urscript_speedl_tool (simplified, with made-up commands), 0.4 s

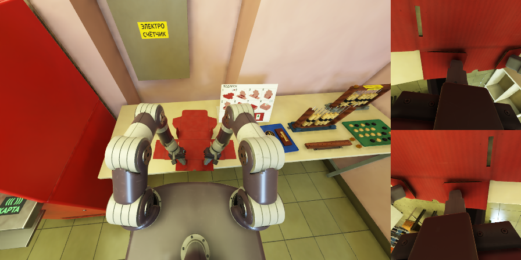R 70 825 325, -36 91 -21, 93 37 0, 0. L -77 824 325, 36 91 -22, 93 -37 0, 0. Base. Head 0 54. Camera 851, 0 81 58, 100 0 0

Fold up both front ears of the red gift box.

right: speedl(in_tool([-0.018, 0.027, -0.114, 0.00, 0.01, -0.56]), a=5)
right: rq_move(255)
left: speedl(in_tool([-0.024, -0.027, -0.107, 0.03, -0.01, 0.54]), a=5)
left: rq_move(255)
set_base([0.000, 0.000, 0.000])
set_head([0.00, 0.00])
